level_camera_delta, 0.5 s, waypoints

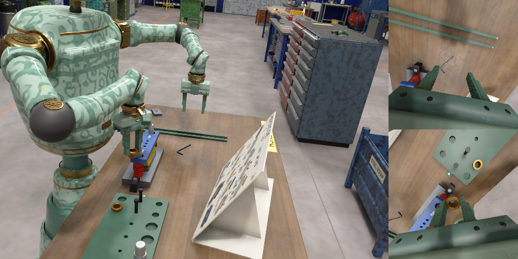R -148 508 930, 0 100 -1, -68 -1 -73, 32. L 41 499 1290, 0 100 -1, 100 0 -10, 66. Base. Camera 663, 4 42 91, 100 -9 0

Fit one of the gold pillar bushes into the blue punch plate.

R515483557500486501490 L500500500 B500500500
